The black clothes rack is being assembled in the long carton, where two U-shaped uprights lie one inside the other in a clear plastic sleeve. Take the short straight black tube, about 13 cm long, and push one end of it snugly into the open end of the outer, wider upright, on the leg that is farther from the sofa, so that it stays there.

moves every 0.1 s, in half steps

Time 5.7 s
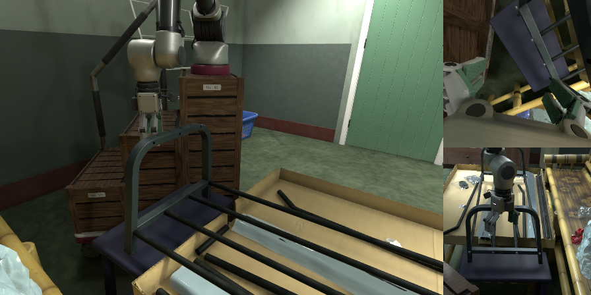C521 R445569436500600501512501401112

R499498502500500500460
R499484502500498500460
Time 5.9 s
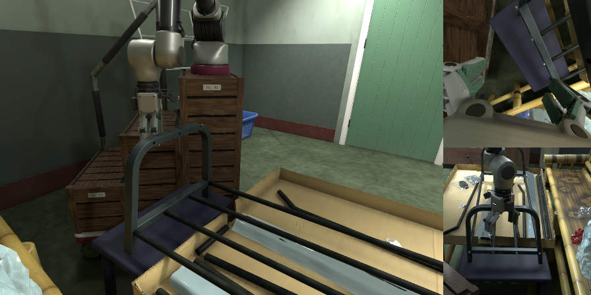C521 R446569436500600501512501401112

R500466500499494502460
R505432496499488502500
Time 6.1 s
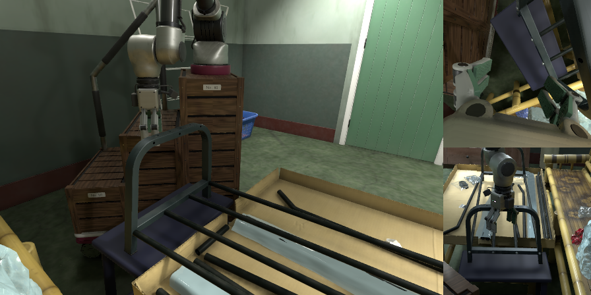C521 R446566436500600500513500401098

R509400494498484503471
R521384483498480503500
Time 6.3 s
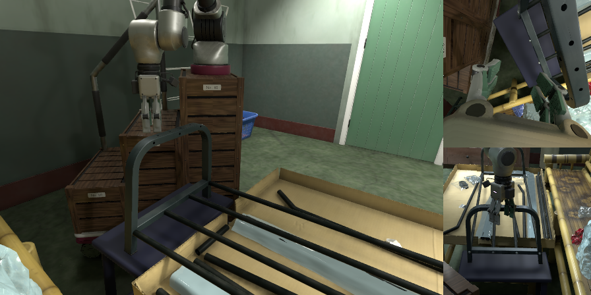C521 R447554435498600499521500402072

R540392469498478503500
R563420446498478503500
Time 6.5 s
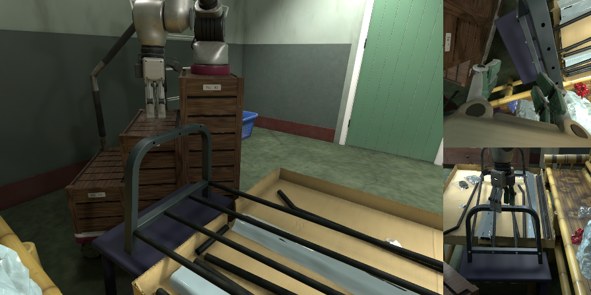C521 R452544431497600498528499404070

R582450432498478503500
R593478422498478503500
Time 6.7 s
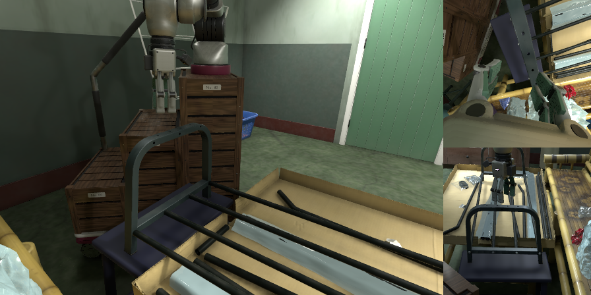C521 R460540423496600497536499407070

R596492420498478503500
R595506422498478503500
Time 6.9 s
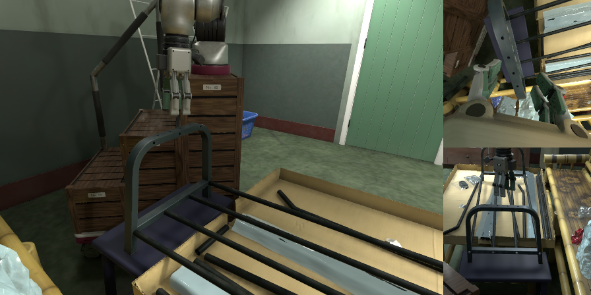C521 R470540415494600496543499410070

R597514423498478503500
R595530426497478505500
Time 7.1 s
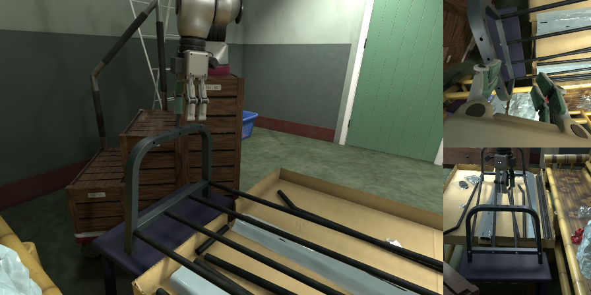C521 R480542407493600496550500413070

R591542428497478505500
R581562436498478503500
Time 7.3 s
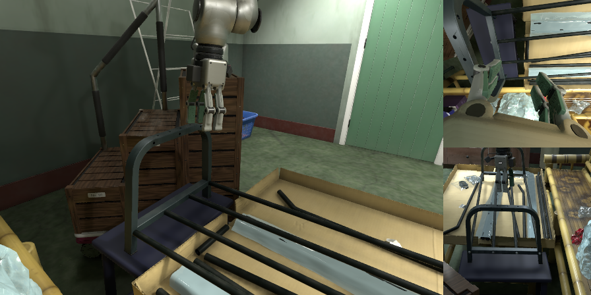C521 R487546402491599495554500416070

R568580445498478503500
R552600458498478503500
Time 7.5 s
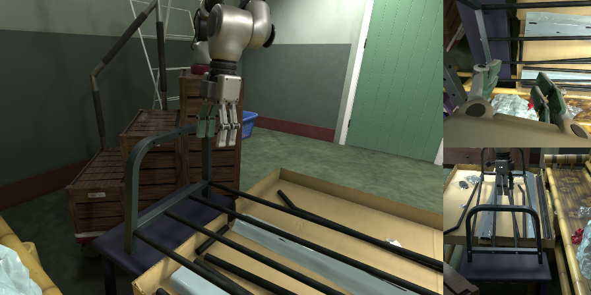C521 R496556395489599494562502422070

R537612469495478504500
R522620481495478504500
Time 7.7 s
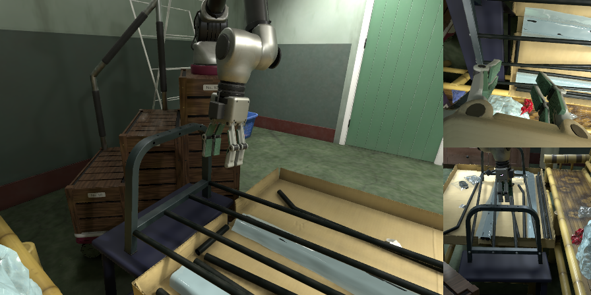C521 R499568392488599492568502427070

R511624488498478503500
R507624490498478503500
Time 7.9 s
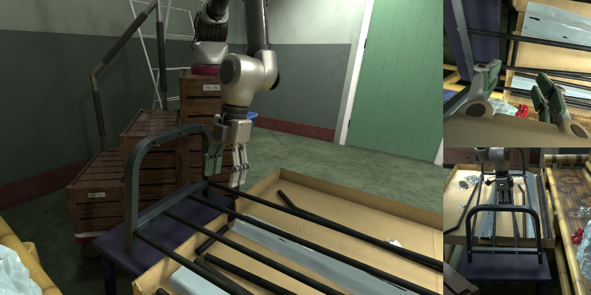C521 R501580391487599491573503432070

R506622492497478505500
R505592496498484503500
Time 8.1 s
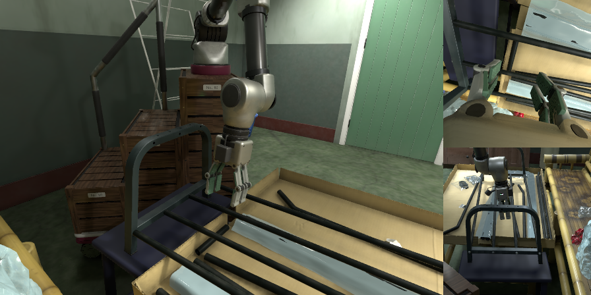C521 R501593390486598490578505438070

R501546498499492502500
R498510499
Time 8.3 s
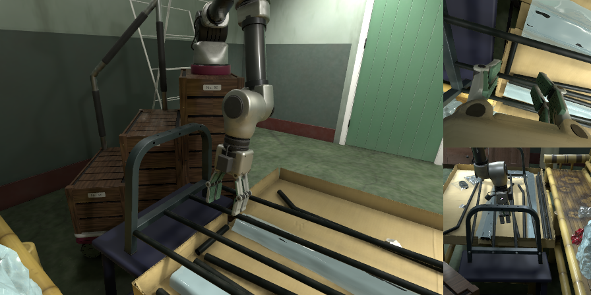C521 R502596390486598489579505439070

hold
hold
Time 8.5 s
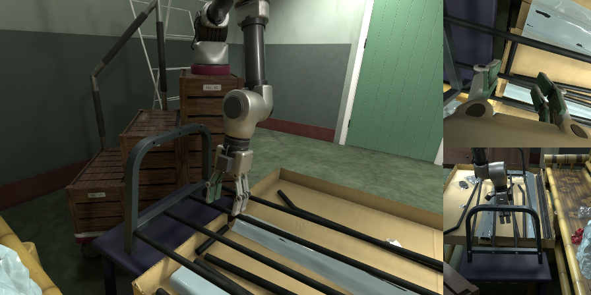C521 R502596390486598489579505439070

hold
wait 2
R497494501
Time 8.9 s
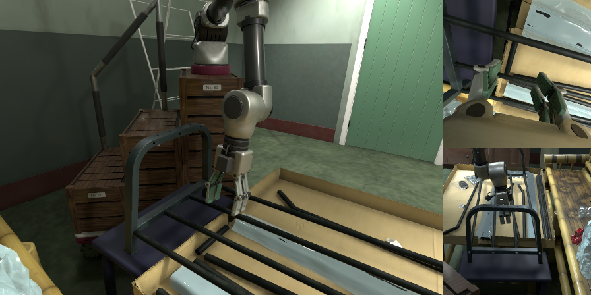C521 R502596390486598489579505439070

R496494502
hold
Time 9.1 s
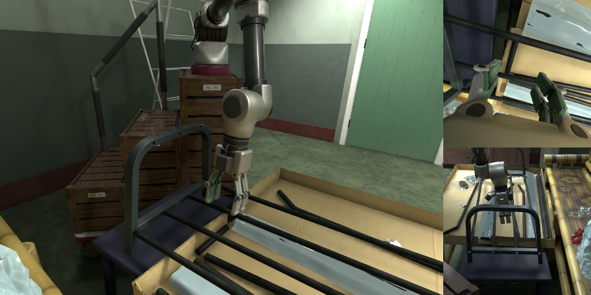C521 R501596390486598489579505439070

hold
R499502502500500500460
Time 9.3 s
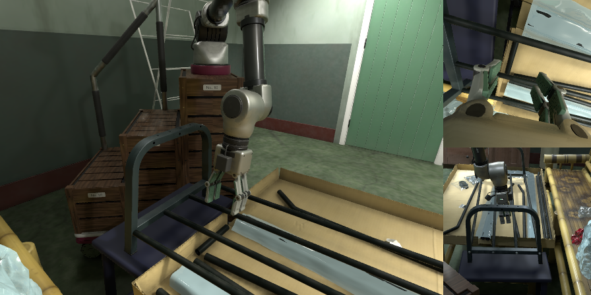C521 R501596390486598489579505439070

R494528501502500501460
R491556503502502504460
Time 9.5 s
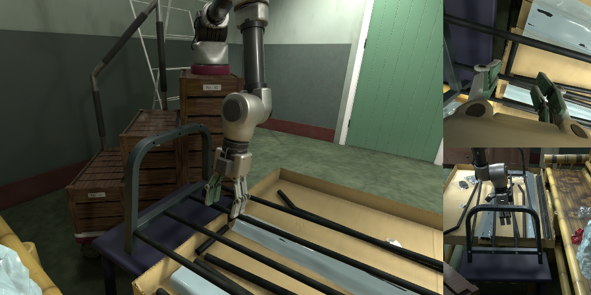C521 R501600390485598490579506439062

R487576506504502505460
R487576506502502504475
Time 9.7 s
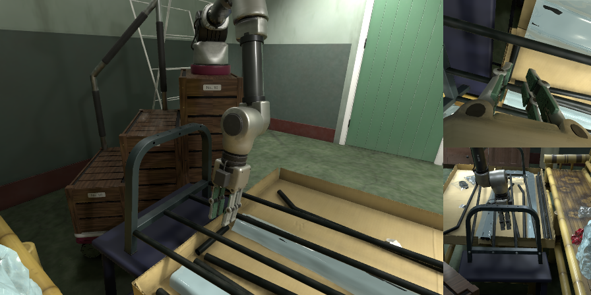C521 R500606390484598491578508439030

R483572503
R484562502
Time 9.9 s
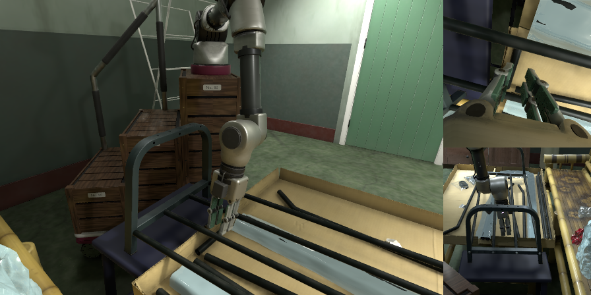C521 R498616391483598492578509438027

R487546501
R492530502
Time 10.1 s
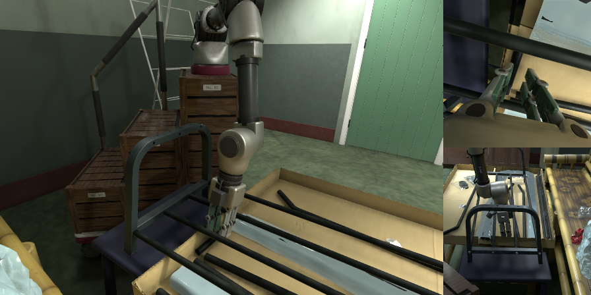C521 R497620390483598492578509438026

R496518502
R499516502
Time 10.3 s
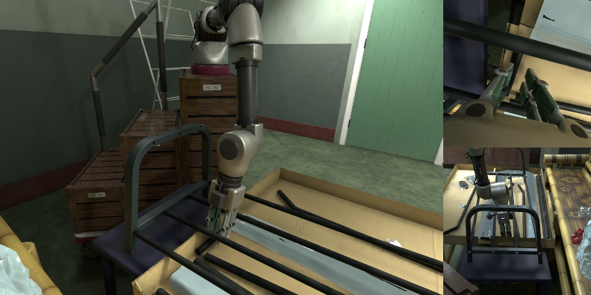C521 R497621390483598492578509438026

R504514498
R511514491
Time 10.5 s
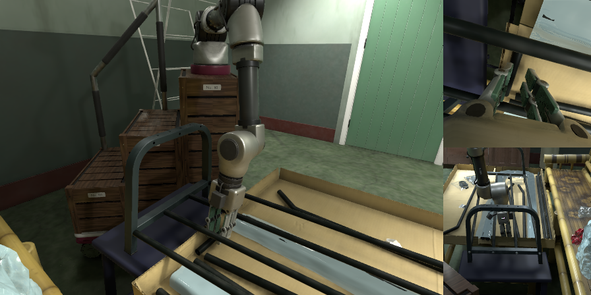C521 R497621390482598492578509438027

R517514485
R521514483
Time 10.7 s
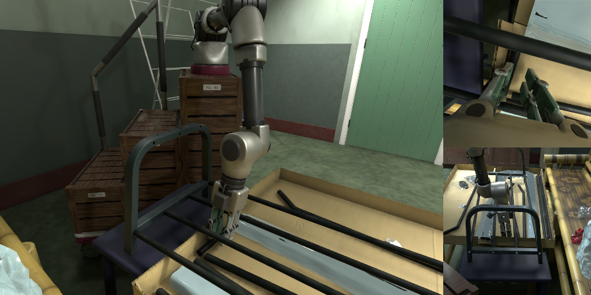C521 R499621389482598493578510438027

R519514486
R520512484
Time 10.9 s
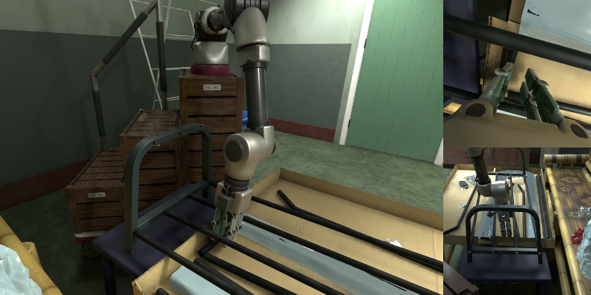C521 R502621387482598493578510439026

R509498494
R499482502
